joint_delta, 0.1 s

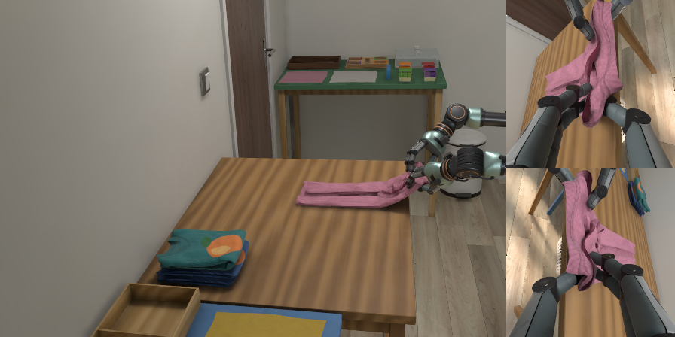R joints 7 -7 87 37 -57 -27, 596 -60 80, 59 58 -57, 70 0 72, 0, tips 0 -8 146, 12 5 148, -12 6 147. L joints 8 -7 86 37 -57 -27, 597 57 80, 58 -59 -57, -70 0 -71, 0, tips 0 11 147, 12 -6 148, -12 -6 148. Torso joints 783. Base. Camera 692 1731 861, 22 -89 -39, -98 -21 -7

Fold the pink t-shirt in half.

R534500510463422578500t500526485i500478488m500480489 L538501506465420573501t500473485i500522489m500522489 B500500500
